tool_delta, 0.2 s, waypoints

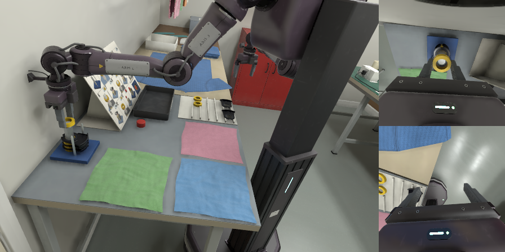R 376 458 1311, 0 100 0, 91 0 42, 110. L -362 468 673, 0 100 0, 5 0 100, 44. Base. Camera 606, 7 55 84, 99 -12 0

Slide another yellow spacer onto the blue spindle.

R500500500500500500500 L500501510500500500490 B500500500
